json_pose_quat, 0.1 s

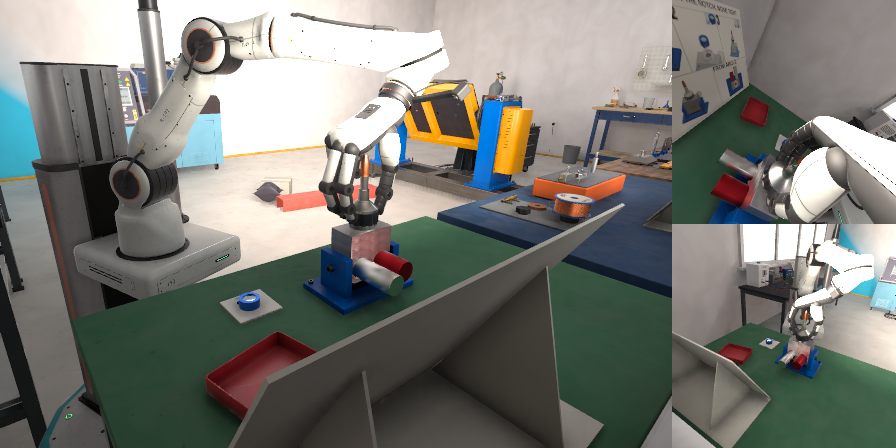R 622 43 160, 0 -1 -100, -42 -91 0, 47, tips 21 30 176, 34 99 178, 8 99 177, -14 57 88, -30 57 80. Camera 927 -580 381, -47 81 -34, 86 51 3
{"arm": {"position": [0.622, 0.043, 0.160], "rotation": [0.003, 0.977, -0.214, 0.001], "gripper": 0.047, "thumb": [0.021, 0.030, 0.176], "index": [0.034, 0.099, 0.178], "middle": [0.008, 0.099, 0.177], "ring": [-0.014, 0.057, 0.088], "little": [-0.030, 0.057, 0.080]}}

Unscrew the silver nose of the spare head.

{"arm": {"position": [0.622, 0.042, 0.161], "rotation": [0.002, 0.999, -0.047, 0.003], "gripper": 0.032, "thumb": [0.024, 0.063, 0.168], "index": [0.032, 0.085, 0.174], "middle": [0.008, 0.084, 0.173], "ring": [-0.014, 0.058, 0.084], "little": [-0.029, 0.057, 0.077]}}
